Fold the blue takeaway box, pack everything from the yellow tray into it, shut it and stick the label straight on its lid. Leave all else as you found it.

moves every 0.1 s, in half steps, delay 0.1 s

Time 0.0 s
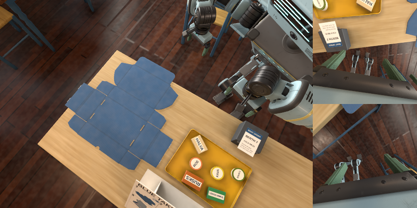C571 R549710407499600500441500581110e550673481 L583687317500600500441500581110e647650280

hold
R500494500e496506498 L500494500e495510496
R500480500e491510494 L501480502e487514494
R502466499e491502489 L501466502e483508496
R502454499498500501500e491494487 L502454499e485496502
R500450500e491492487 L502452499e487490506
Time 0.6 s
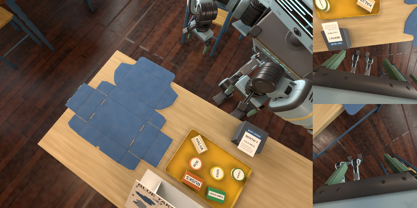C571 R550704407499600500441500581110e549674480 L583681318500600500441500581110e645652279

R498458501e494488487 L500458500e490486506
R500464500e495486489 L498464501e492484505
R500462500e495484489 L500462500e493480504
R499458498e496482486 L500458500e494476506
R499462498e496484486 L500462500e493478507
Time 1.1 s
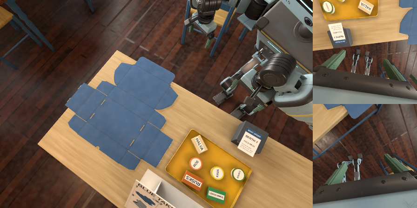C571 R549692407499600499442500581110e547671477 L583669318499600500441500581110e643647281

R500472500e499482491 L499474498e495484503
R500488500502500499500e502486499 L499490498e497492499
R500498500
hold
hold
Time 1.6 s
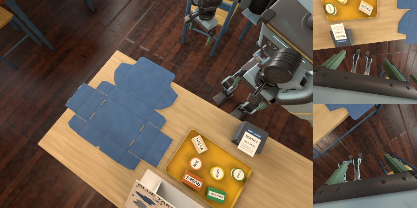C571 R549688407499600500442500581110e547667475 L583665317500600500441500581110e642644282

R500498500
hold
B500499500
B501497501
B502494502
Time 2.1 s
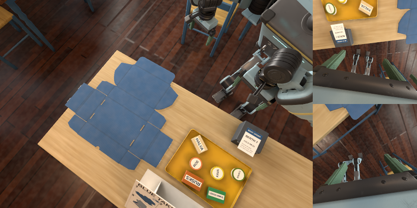C571 R549688407499600500442500581110e547667475 L583665318500600500441500581110e641644282

B503492503
B504490504
B505487505
B505485505
B506483506
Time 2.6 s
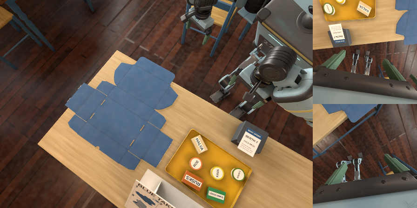C571 R544688408499600500440499580110e542667477 L579665319499600500440500580110e639644284

B507481507
B508478508
B508476508
B509475509
B510473510
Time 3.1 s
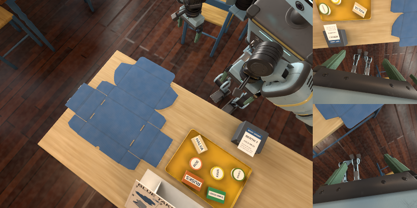C571 R534688412499600500438500579110e530667479 L571665324499600500438500578110e632644289

B510471510
B511469511
B511468511
B512467512
B512465512
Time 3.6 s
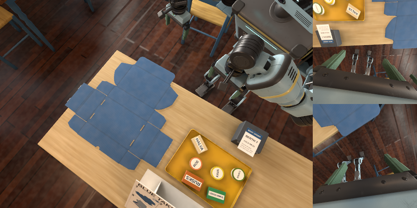C571 R519688416499600500435500576110e513667483 L560665329499600500435500576110e623644297

B513464513
B513463513
B514462514
B514461514
B514461514
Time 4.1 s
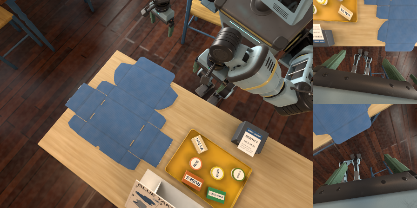C571 R501688419499600500431500573110e492667487 L546665335499600500431500572110e610644306

B514460514
L500500500 B515460514
B515460514
B515460514
B515459515
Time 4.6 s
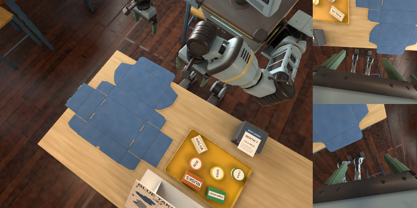C571 R481688422499600500428500569110e468667489 L530665341499600500427500569110e596644315

B514460514
B514460514
B514461514
B514461514
B514462513
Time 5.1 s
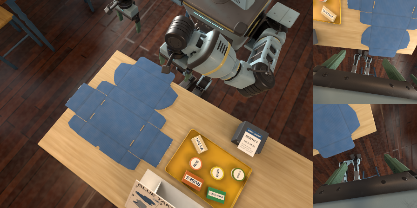C571 R461688425499600500424500565110e445667490 L514665346499600500424500565110e582644324

B513464513
B513464513
B512465513
B512467512
B511469511
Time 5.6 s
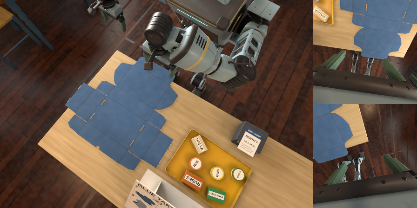C571 R443688426499600500421500561110e423667491 L500665349500600500421500561110e568644331

B511470510
B510471510
B510473510
B509475509
B508477508
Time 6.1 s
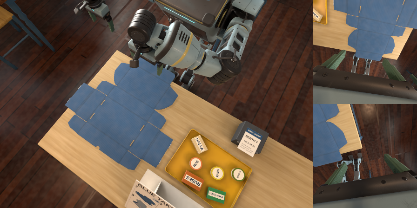C571 R428688426499600500419500558110e405667490 L488665352500600500418500558110e557644336

B507479507
B507481507
B506484506
B505486505
B504488504
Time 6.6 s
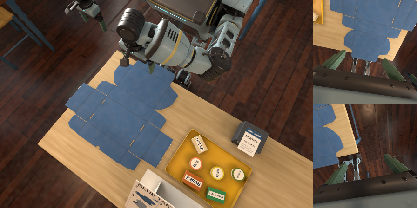C571 R418688425499600500417500556110e393667489 L480665353500600500417500556110e549644339

B503490504
B503492503
B502495502
hold
hold
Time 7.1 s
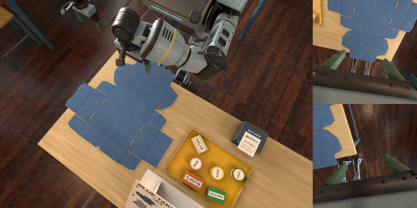C571 R414688425499600500417500555110e388667488 L477665353500600500416500555110e545644341

R505502492500504500490 L504500500501498502460
R519514455500528500500e500484462 L516510492514484510460e544498484
R532528413500552500500e501464428 L528520484528468518460e589498472
R542534390500564500500e506464406 L539520480537460521467e609502471
R543534389500566500500e514484396 L539516487540458522500e600520474
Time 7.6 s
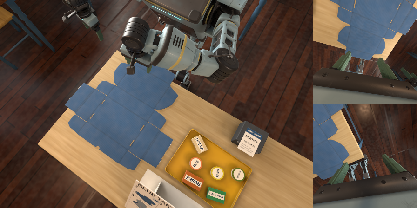C571 R419692413499600500433500574100e388664480 L481668352490599512409486540071e554644338

R540534389500566500500e520498390 L536508496542456521500e596540476
R540536389499566498500e528504392 L533504500545456519500e588548482
R542536388497566499500 L529496501548454519500e582552488
R543536389498566501500 L525492503550454518500e578556493
R544536387498566501500 L521482503551454517500
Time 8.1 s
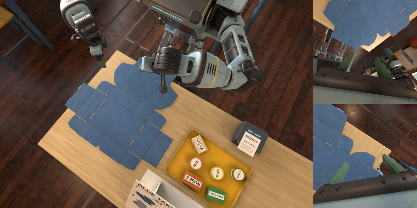C571 R430701383500600501488499599100e394662452 L490669351462583541408463489060e579653332

R544536387497566499500 L517474501553456516500
R542536388497566499500 L512468500556456514500
R542536388497564499500 L507462496556456514500
R550540385497558499500 L504454491559458514500
R559544389498546501500e602512414 L502450485559460514500
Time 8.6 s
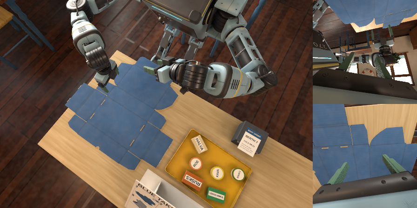C571 R441711353500600500547500588100e410665426 L494660351432551553429472436060e598664333

R566550399498528501500e610514420 L498448478558462513500
R571550410e617524430 L495448477555466512500
R551538442497502499500 L496464483537478510500
R523516476 L497484492515490505500
hold
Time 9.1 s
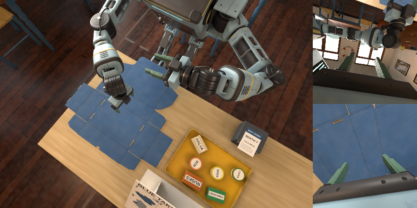C571 R455722331500600500562500579100e438670406 L493649345414521547452500412060e608668337

hold
R500500500
hold
hold
R501500497
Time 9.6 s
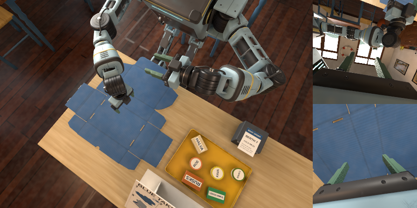C571 R455722331500600500561500579100e438670406 L493648346414521547452500412060e608668337

hold
hold
hold
R499530503 L491468494523492507500
R500560504 L484438486547484515500
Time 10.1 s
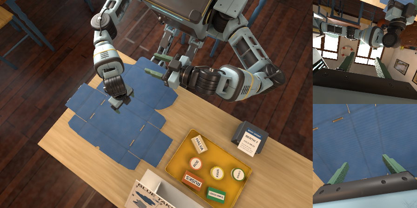C571 R455723331500600499561501579100e439670406 L493648346414520547453502412060e608668337

R499570503 L483428477558482517500
R500558500 L488428470560482516500e500502500
R502542499 L491434460562484515500e503500501
R500528500 L495442458558484513500e500504500
R500512500 L496466472536490508500e500504500
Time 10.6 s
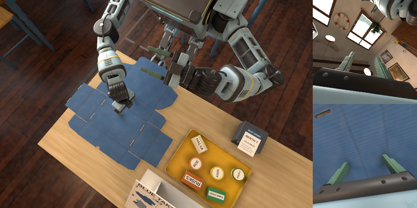C571 R455737332500600500561500579100e439678407 L489629338407485533464544418060e608669337

L498490489512496504500
R500510500500500500500
hold
hold
hold
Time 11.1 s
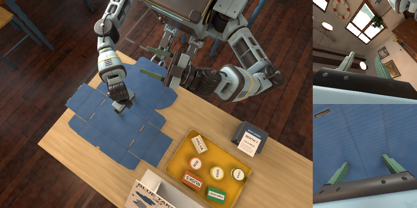C571 R455738332500600500561500579100e439678406 L489626335406479528465552422060e608670337

hold
hold
hold
hold
R494510513500490500500 L499482477525494505500
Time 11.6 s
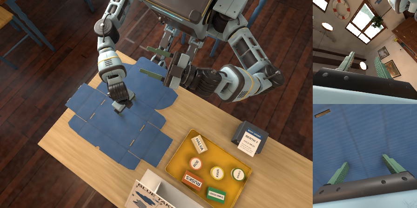C571 R455738332500600500561500579100e439678406 L489626335406479528465552422060e608670337

R487508525500476500500 L500464455550488511500
R480508532500462500500 L501462442560488512500
R479508535501450502500e456500524 L503468441560488512500
R482508531499444503500e459496521 L504476436560486512500
R485508524498442501500e469500518 L507484434561486511500
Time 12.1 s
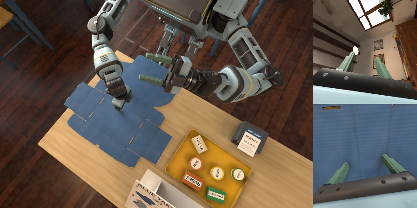C571 R453737338500600500534500594100e431679410 L489619323407463505466579449060e608671337

R485510521500442500500e475502516 L509494432561486511500
R484510520500440500500 L511502431560486509500
R484510515498440501500 L509514432560486509500
R490508514498440501500 L512520433560486509500
R488510510499440503500 L513532435559486507500
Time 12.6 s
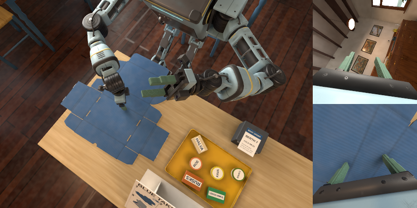C571 R450737343501600500481500598100e425678414 L492619305412462471462592495060e609669337

R488510508498440501500 L515538438559484507500
R490510506497442499500e487498509 L514546444560484504500
R490510504498442501500 L514554448560484504500
R489510502498440501500 L516560451560484504500
R494508502499440498500 L516568459559484503500
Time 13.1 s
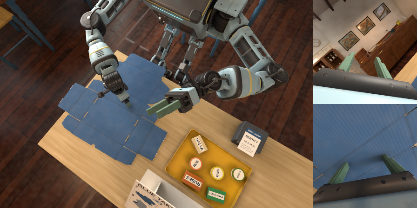C571 R448737345499600500434499575100e422677416 L496631289420482443455581538060e610668338

R494510499499440498500 L522570467558482501500
R498510497499440498500 L522574474558482498500
R497510492497440499500e500500500 L521580482558482498500
R499508491499440498500e504496495 L524582489556480498500
R501510490499438498500e507498496 L527584497556480495500e503494498
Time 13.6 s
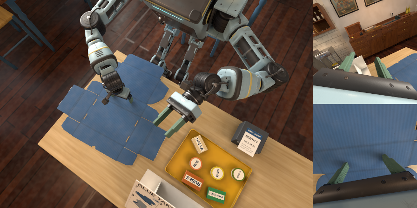C571 R447737344499600500405499531100e422677416 L502651283431518430446551567060e611667338

R501510487499438498500 L529582505555480493500e500492500
R503508486499440498500 L532580513552480493500e500496500
R505508485499440498500 L535584521553478490500e500500500
R504508481499440498500 L535578530552478488500e497496499
R504508481499440498500 L538574537551480487500e497496499
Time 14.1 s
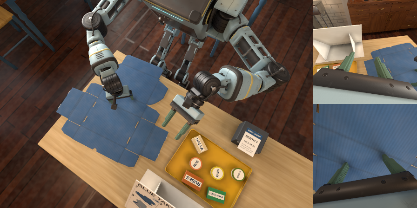C571 R448737341499600500403500477100e425676414 L512673286447556436434520572060e611667338

R506508480500440500500 L542570544549480483500e500498500
R508508476499440498500 L545564547548480482500e500496500
R509508470499440498500 L546558554546480480500
R512508466497442499500 L548552557545480478500
R515508464500450500500 L552546559543480478500
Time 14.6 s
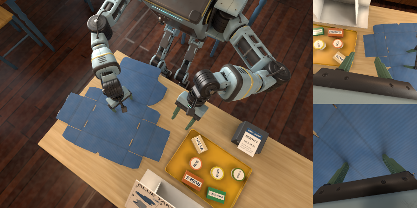C571 R449737335500600500428500431100e432676410 L524690300470586460422502563060e612666338

R513508465500464500500 L551538558539482475500
R511508476497480499500 L533522536525490484500
hold
R501508497 L500502500
hold
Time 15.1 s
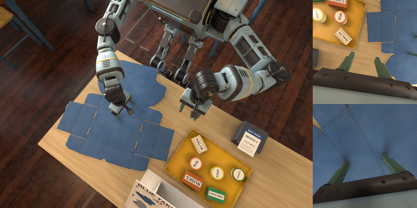C571 R451738330500600500445500417100e441676405 L533696309485596478416500554060e612666338

R500502500500504500460 L493504497
R499478513499518498500 L464520492501500502500
R496454531498536494500 L430538488503502505500
R490456544497552492500e421478536 L413546487502502506500
R490478551499562491500e424486541 L412548485502502506500
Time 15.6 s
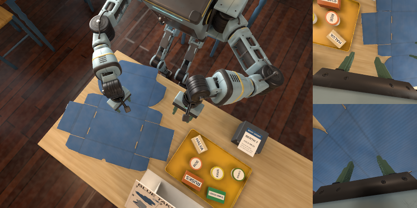C571 R451732334502600499431501428061e435674408 L523701307483596480417497555060e606668336

R494494554501566490500 L415546483502502506500
R494494554501566490500 L417548484503502508500e434514485
R492494555501564490500 L415546486503502508500
R492494555501566490500 L415546486501502509500
R491496553501566490500 L415548486500502507500
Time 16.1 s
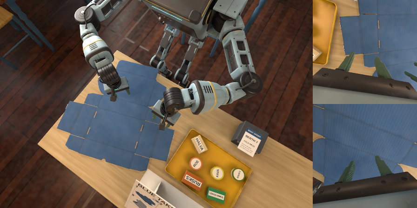C571 R449730348508600495402507480060e416674420 L500714304477596483418490556060e588673332

R493496552501564490500 L414548484502502506500
R491496553501564490500 L414546484502502506500
R490502551502562492500e462502548 L418548486501502509500
R493524545502556492500e469510544 L436560489
R496544538502548492500 L456570490500500504500
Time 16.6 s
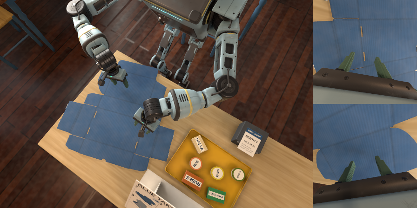C571 R447729362511599488409515538060e404676434 L477727300471595486420484558060e568680332

R498544523501528494500 L480556494
R499526506 L493532497
R500514500 L499518498
hold
hold
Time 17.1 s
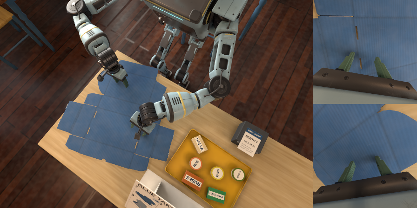C571 R447736366511598485417517553060e401680439 L473735300470594485420484558060e562685334

R485510510 L500512519504500500500
R467506519 L500508538508502497500
R457506522 L501508549510502496500e509498499
R456506521 L501508554510500496500
R451506512 L508510561511500495500
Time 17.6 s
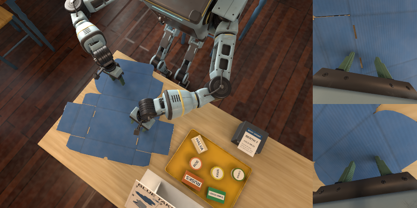C571 R440736369511598486417517553060e399679444 L473735307472595488420484558060e563684334

R444506505 L516510566515500493500
R445506495 L519510566515500493500
R445506488 L521510567516498495500
R449506480497500502500 L520510565515498493500
R453506475494500502500e498494501 L518512565515500493500e509504499
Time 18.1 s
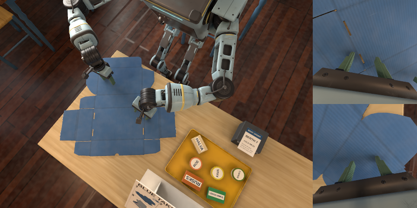C571 R426736370511598487417517553060e396679449 L478735323478597496419483556060e566685333

R457504473492498503500 L515512564513500494500
R459504469490498504500 L512510563513500494500
R462504463490500506500 L508510564
R465506460490500506500 L505510563
R469504456489498505500 L501510561504500500500
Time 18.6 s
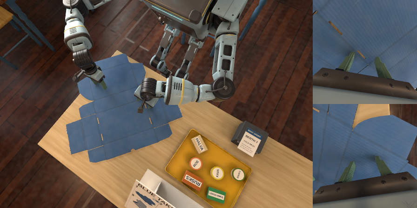C571 R415736362507598480416516552060e396678448 L481736338482598503418484555060e567686333

R471504454489498505500 L498510560
R476504451489500505500 L496510560506500501500
R478504447489500505500 L493510559
R482504445489500505500 L488510555
R485504443489498505500e520498468 L487510554e479504504
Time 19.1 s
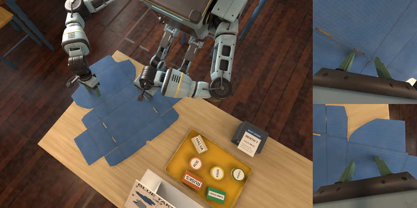C571 R408735351502596472415516551060e399679443 L480736353483598504418484555060e565688334

R489504443489498505500 L483510551
R493502440489500505500 L480510551
R497502440489500505500 L478510547
R500504441489500505500 L477510546
R503504448492500505500 L477510538
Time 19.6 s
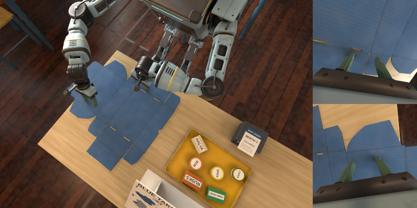C571 R406735336497593464414516549060e405679433 L475736365483599504418484555060e557688336

R504504457493498504500 L480510532
R505502466494498502500 L483510525
R504504476496500500500 L487510520
R503504486
hold
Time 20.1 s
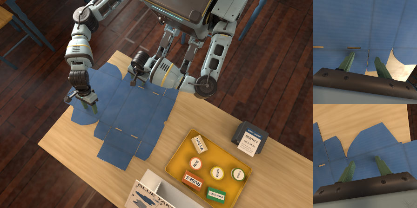C571 R407735327494591460414515548060e411680426 L471736371483599504418484555060e551689338

L498510504
hold
R504498500 L499504498
R522474512501498497500 L499480472499500503500
R545452530505498497500e479472518 L501454438496500505500
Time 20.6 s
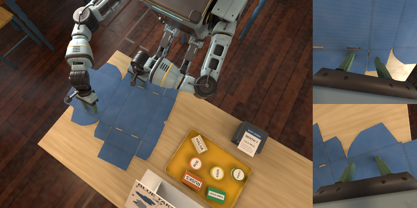C571 R408735327494591459414516548060e411680426 L471735370483598504418484555060e550689338

R568460551508500495500e473470524 L502458404491500508500
R589486564513500491500 L505482381489500509500
R597502571515500490500 L505496371489500509500e544486486
R598502568513500491500 L503496370488500508500e534484490
R597502571515500493500 L503496370487498509500e526488493
